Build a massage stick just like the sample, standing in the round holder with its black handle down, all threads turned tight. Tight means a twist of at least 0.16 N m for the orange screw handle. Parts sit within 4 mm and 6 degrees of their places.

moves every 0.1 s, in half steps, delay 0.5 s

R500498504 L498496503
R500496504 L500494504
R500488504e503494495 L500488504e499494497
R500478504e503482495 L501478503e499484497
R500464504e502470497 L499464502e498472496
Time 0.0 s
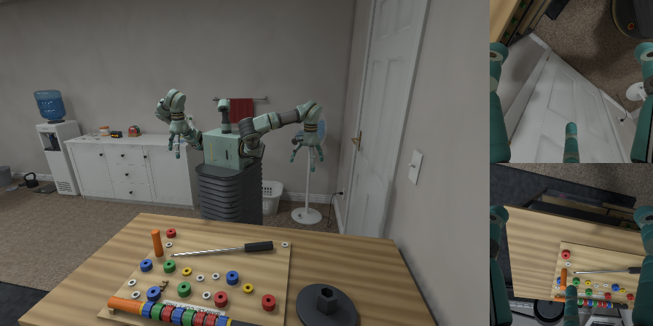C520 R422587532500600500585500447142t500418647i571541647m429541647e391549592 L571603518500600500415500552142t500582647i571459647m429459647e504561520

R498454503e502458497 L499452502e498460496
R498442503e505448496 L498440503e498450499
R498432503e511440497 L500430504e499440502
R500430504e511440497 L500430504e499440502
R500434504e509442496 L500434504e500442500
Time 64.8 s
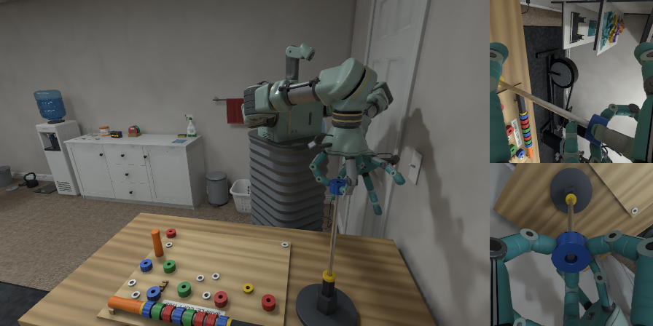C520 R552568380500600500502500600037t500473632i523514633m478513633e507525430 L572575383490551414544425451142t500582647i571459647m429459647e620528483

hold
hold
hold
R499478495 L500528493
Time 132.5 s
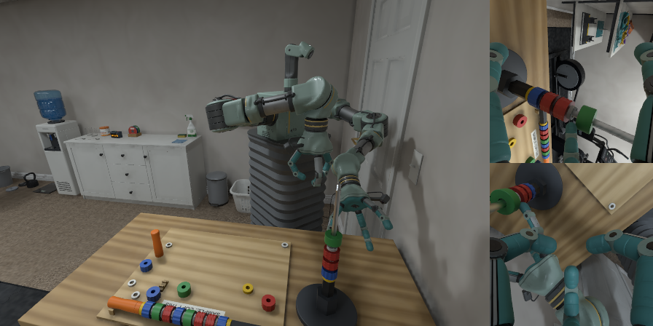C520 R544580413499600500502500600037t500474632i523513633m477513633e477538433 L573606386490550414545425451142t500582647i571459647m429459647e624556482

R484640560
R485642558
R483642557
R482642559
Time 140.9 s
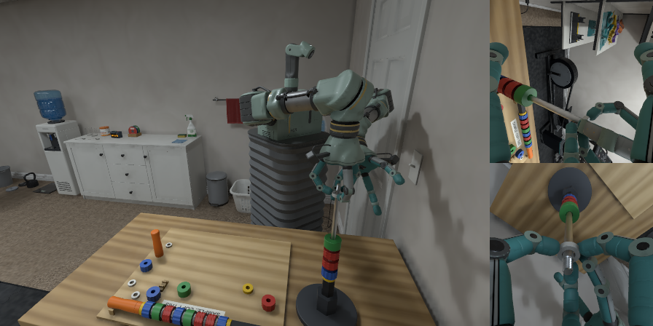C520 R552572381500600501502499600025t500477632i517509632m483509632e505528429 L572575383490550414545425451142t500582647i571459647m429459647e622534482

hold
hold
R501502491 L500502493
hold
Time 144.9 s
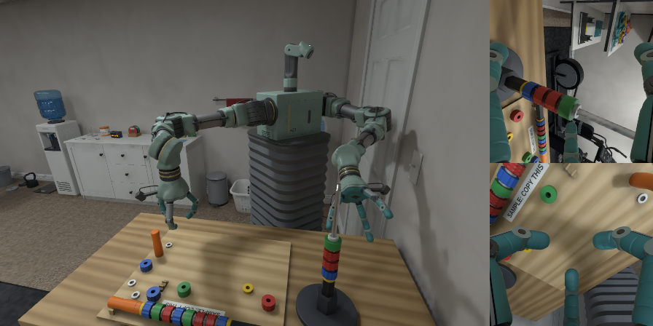C520 R441610415500600501502499600053t500465635i530517635m471517635e425550479 L573599387490550414545425451142t500582647i571459647m429459647e625551482

R404626523e503510495
R420606518499500502500e506494482
R439584513e510476471
R455564506e515476467
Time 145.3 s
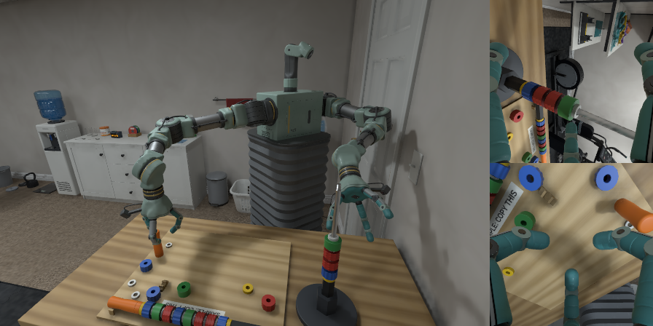C520 R423629420500600501502499600053t500465635i530517635m471517635e423555484 L573599387490550414545425451142t500582647i571459647m429459647e625551482

R471548502
R481532496
hold
hold
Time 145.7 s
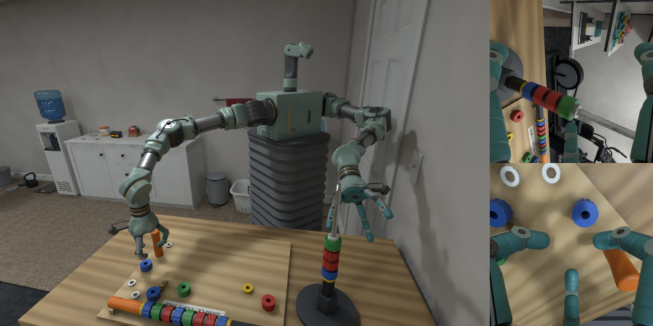C520 R410644424500600501502499600053t500465635i530517635m471517635e425555481 L573599387490550414545425451142t500582647i571459647m429459647e625551482

hold
hold
R484526512
R485530510
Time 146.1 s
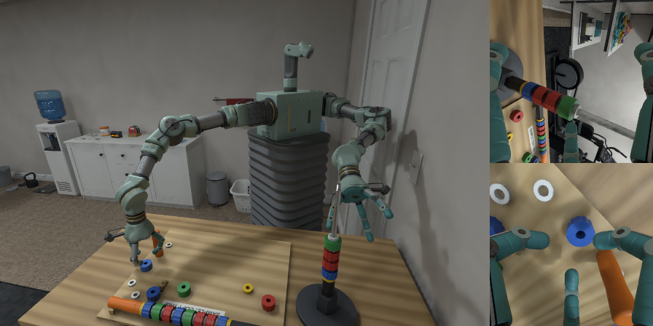C520 R406650423501600498502502600053t500465635i530517635m471517635e428552473 L573599387490550414545425451142t500582647i571459647m429459647e625551482

R483534509
R484536507
R484534504
R485532503
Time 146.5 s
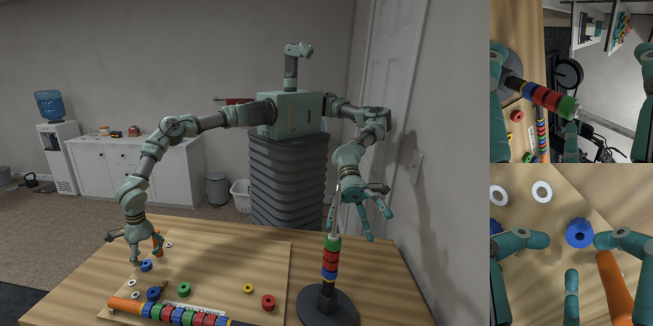C520 R406650424501600498502502600053t500465635i530517635m471517635e429552473 L573599387490550414545425451142t500582647i571459647m429459647e625551482

R487528499
R490526494502500501500
R491522492
hold
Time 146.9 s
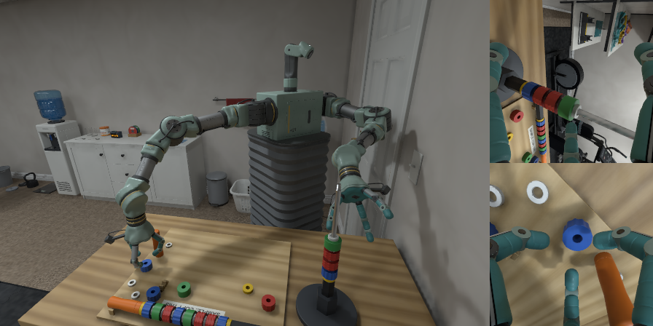C520 R405653425500600499502501600053t500465635i530517635m471517635e430552471 L573599387490550414545425451142t500582647i571459647m429459647e625551482

R495512488
hold
hold
hold
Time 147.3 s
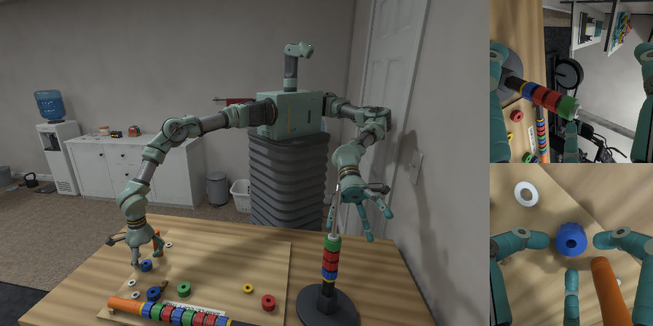C520 R404656426499600500502500600053t500465635i530517635m471517635e432553467 L573599387490550414545425451142t500582647i571459647m429459647e625551482

hold
hold
hold
hold
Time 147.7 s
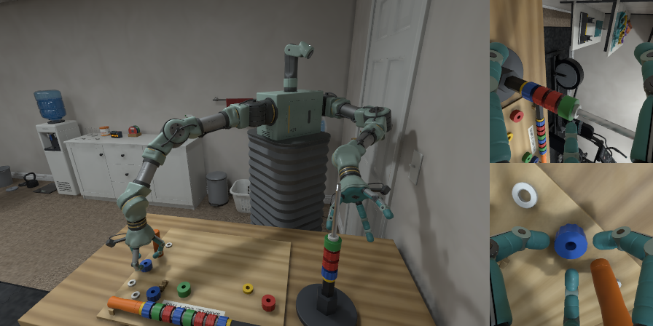C520 R404656426499600500502500600053t500465635i530517635m471517635e432553467 L573599387490550414545425451142t500582647i571459647m429459647e625551482

hold
R490518494501500498500
R489528496
R489534496
R490538494501500498500t500504498i496498497m503498497
R491534492t500506497i496497497m504497497
R490532494i496498498
R491526492t500502499i496498500m503498500e494504510
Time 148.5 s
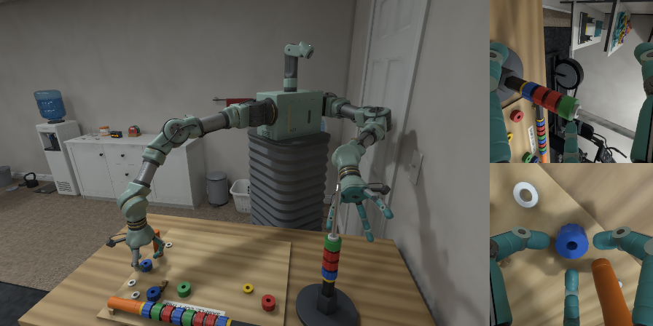C520 R404657426500600500502500600053t500465635i530517635m471517635e433554466 L573599387490550414545425451142t500582647i571459647m429459647e625551482

R490522494i496497500m504497500e489502515
Rt500501500i496497500m504498500
Rt500497501i495497500m505497500
Ri495498500m501500500
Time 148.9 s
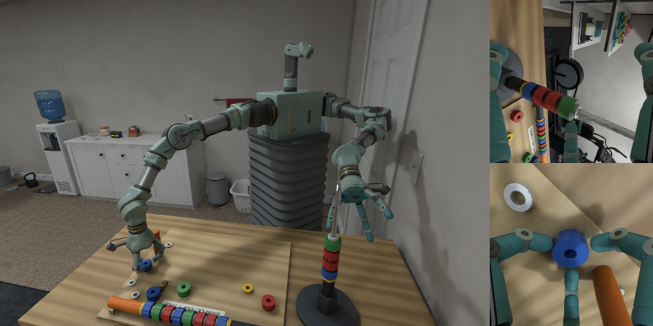C520 R404661426500600500502500600044t500470633i526515633m474515633e436557463 L573599387490550414545425451142t500582647i571459647m429459647e625551482

Rt500503499i498499498m502499498
Rt500508497i496498496m505497496
Rt500510496i493496495m508495495
hold
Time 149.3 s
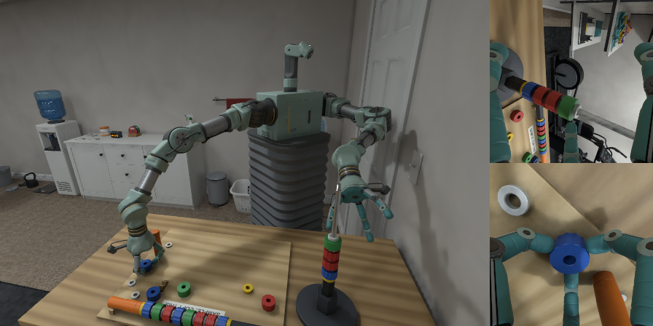C520 R404663426500600500502500600038t500470633i522512633m478513633e436559463 L573599387490550414545425451142t500582647i571459647m429459647e625551482

Rt500506497
R493508496
hold
hold
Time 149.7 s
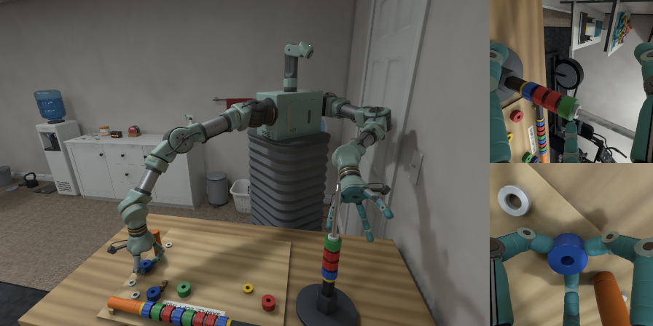C520 R404663426500600500502500600035t500471633i520512632m479513632e436559463 L573599387490550414545425451142t500582647i571459647m429459647e625551482

hold
R491498495
R491488495
R491480495
R491476495
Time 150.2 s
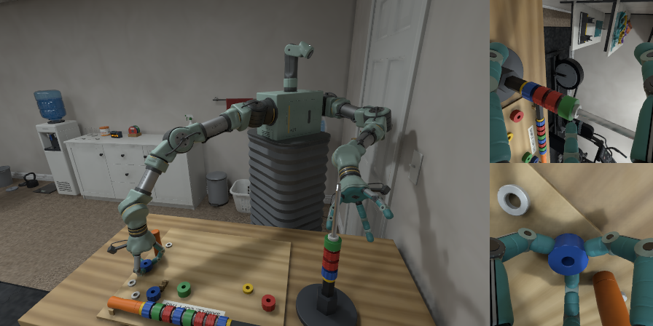C520 R404663426500600500502500600034t500472632i520512632m479513632e436559463 L573599387490550414545425451142t500582647i571459647m429459647e625551482

R494476494501500498500
R494476494m508496497
R498476492
R500474493
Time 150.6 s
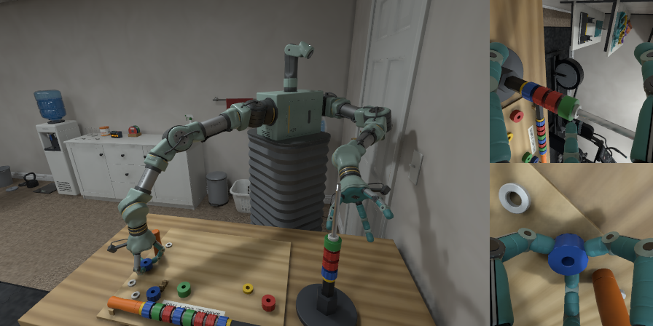C520 R404661427500600500502500600034t500472632i520512632m479513632e434557465 L573599387490550414545425451142t500582647i571459647m429459647e625551482

R510460490
R521440487501502498500e456466572
R545418478
R567402467 L499504495
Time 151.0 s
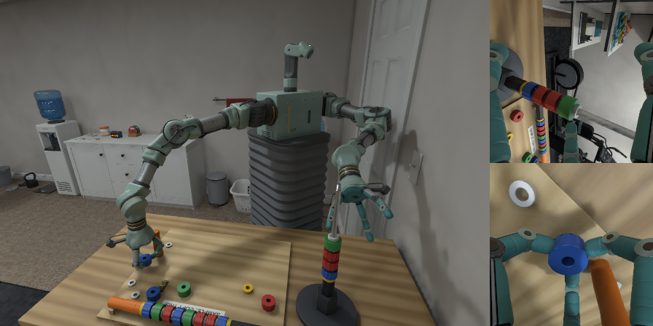C520 R404657427501600500502500600034t500472632i520512632m480513632e432554468 L573599387490550414545425451142t500582647i571459647m429459647e625551482

R584392459
R594390453
R597392452
R600394452
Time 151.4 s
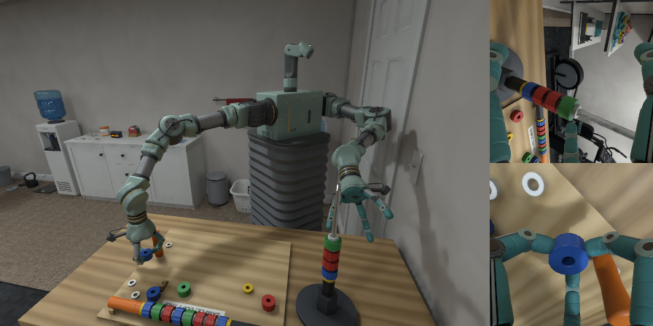C520 R408648426502600501502499600034t500472632i520512632m480513632e427550476 L573599387490550414545425451142t500582647i571459647m429459647e625551482

R602396453
R603398451t500506498i493497496m507495495
R605398450
R608400449
